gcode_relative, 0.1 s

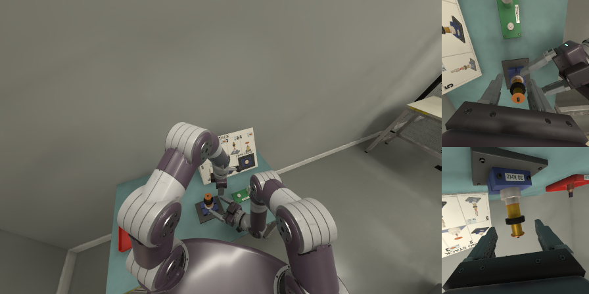R 343 98 136, 40 88 -25, -91 41 0, 80. L 406 91 202, 0 0 -100, -96 -27 0, 52. Base. Camera 22 16 886, 70 13 -70, 19 -98 0

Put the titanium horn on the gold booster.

T2 G91 G1 X12.9 Y-19.4 Z-6.9 A-0.1 B0.1 C0.5 S51.6
